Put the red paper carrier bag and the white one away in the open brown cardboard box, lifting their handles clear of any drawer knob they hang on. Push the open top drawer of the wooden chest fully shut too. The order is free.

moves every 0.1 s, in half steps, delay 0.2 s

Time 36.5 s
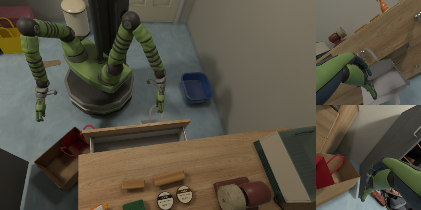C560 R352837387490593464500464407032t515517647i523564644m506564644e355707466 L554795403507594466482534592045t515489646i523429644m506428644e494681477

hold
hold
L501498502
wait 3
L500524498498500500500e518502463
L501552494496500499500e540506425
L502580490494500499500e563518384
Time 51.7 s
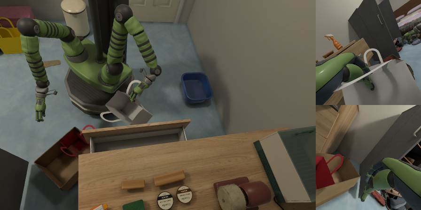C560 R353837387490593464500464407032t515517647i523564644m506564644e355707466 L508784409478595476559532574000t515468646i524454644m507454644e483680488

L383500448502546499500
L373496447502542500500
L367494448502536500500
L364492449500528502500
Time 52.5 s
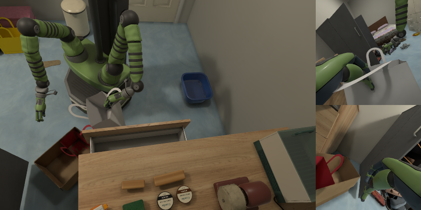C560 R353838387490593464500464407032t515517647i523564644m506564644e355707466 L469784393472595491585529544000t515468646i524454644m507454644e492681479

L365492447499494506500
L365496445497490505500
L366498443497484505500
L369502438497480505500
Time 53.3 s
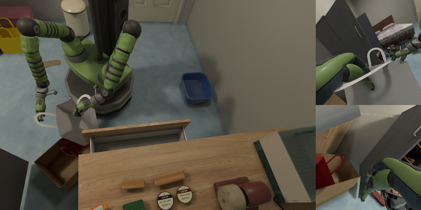C560 R352838387490593464500464407032t515517647i523564644m506564644e355707466 L426783374469594487580533551000t515468646i524454644m507454644e497681461

L427516446497480505500
L438516451497482503500
L446516451499482504500
L446518451499482504500
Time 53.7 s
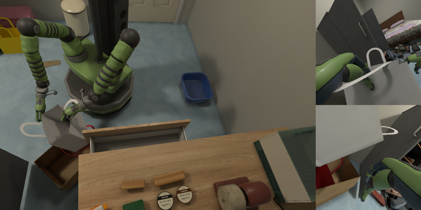C560 R352838387490593464500464407032t515517647i523564644m506564644e355707466 L412786365468593482572536559000t515468646i524454644m507454644e496683447

L443522446497482503500
L443524440497482503500
L441530431498480501500
L436538418495476503500
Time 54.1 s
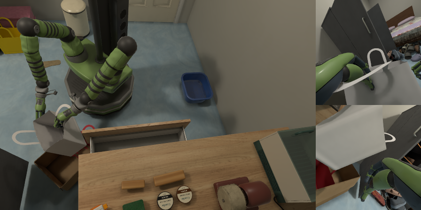C560 R352838387490593464500464407032t515517647i523564644m506564644e355707466 L403789356468592478566538565000t515468646i524454644m507454644e493686435

L431548406495474503500e410536407
L432556396493474502500e400544404
L435558391493474502500e398550408
L439560390493476504500e400558413
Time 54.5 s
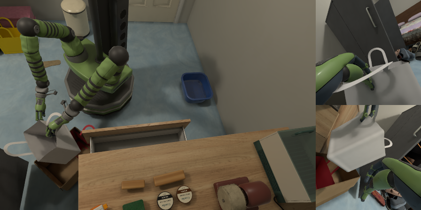C560 R352838387490593464500464407032t515517647i523564644m506564644e355707466 L392795342470591473557540572000t515468646i524454644m507454644e484691421

L445558393495476505500e409562421
L452552405495480505500
L463540427495484503500
L478524455
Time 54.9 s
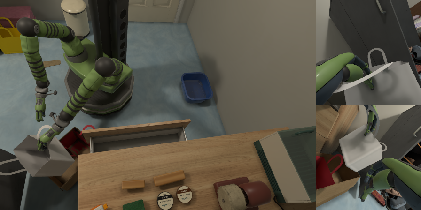C560 R352838387490593464500464407032t515517647i523564644m506564644e355707466 L383805325472590467546542578000t515468646i524454644m507454644e468699407

hold
hold
hold
hold
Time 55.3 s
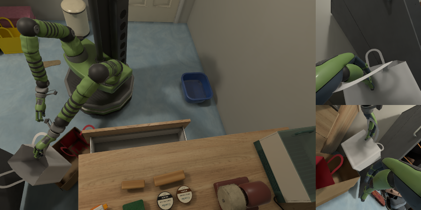C560 R352838387490593464500464407032t515517647i523564644m506564644e355707466 L379809317473590465542544579000t515468646i524454644m507454644e460705400

hold
hold
hold
hold
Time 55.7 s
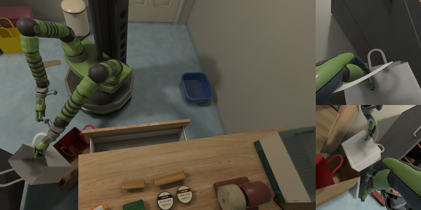C560 R352838387490593464500464407032t515517647i523564644m506564644e355707466 L379809317473589464542544579000t515468646i524454644m507454644e460706400

hold
hold
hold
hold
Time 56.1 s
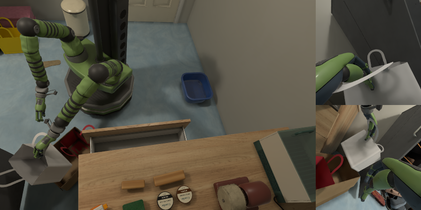C560 R352838387490593464500464407032t515517647i523564644m506564644e355707466 L379809317473589464542544579000t515468646i524454644m507454644e460706400

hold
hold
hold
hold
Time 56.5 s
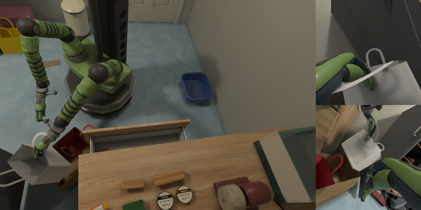C560 R352838387490593464500464407032t515517647i523564644m506564644e355707466 L379809317473589464542544579000t515468646i524454644m507454644e460706400

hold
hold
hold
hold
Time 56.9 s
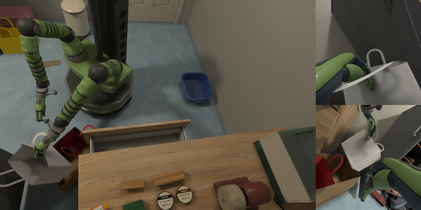C560 R352838387490593464500464407032t515517647i523564644m506564644e355707466 L379809317473589464542544579000t515468646i524454644m507454644e460706400

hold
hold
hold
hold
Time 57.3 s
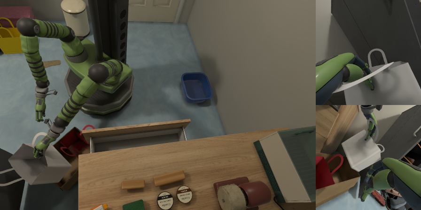C560 R352838387490593464500464407032t515517647i523564644m506564644e355707466 L379809317473589464542544579000t515468646i524454644m507454644e460706400

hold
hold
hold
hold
